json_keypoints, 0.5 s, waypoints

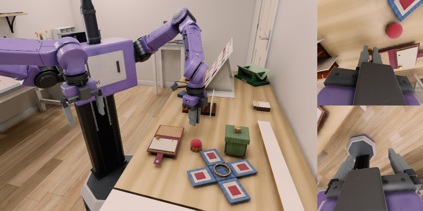R 368 -210 978, 0 0 -100, 0 -100 0, 94. L 543 140 877, 0 1 -100, 9 -100 -1, 13. Base. Camera 961 -382 1303, -68 56 -47, 65 75 -5
{"right": {"points": [367.7, -209.8, 1097.5, 367.8, -152.9, 977.5, 368.0, -266.9, 977.6]}, "left": {"points": [543.3, 139.4, 997.1, 544.8, 123.7, 877.0, 542.0, 156.7, 877.3]}, "base": [0.0, 0.0, 0.000]}

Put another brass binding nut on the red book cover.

{"right": {"points": [367.7, -210.0, 1097.4, 367.8, -153.0, 977.4, 367.9, -267.0, 977.4]}, "left": {"points": [534.6, 32.8, 995.4, 541.5, 20.9, 875.4, 527.4, 45.4, 875.5]}, "base": [0.2, 0.0, 0.000]}
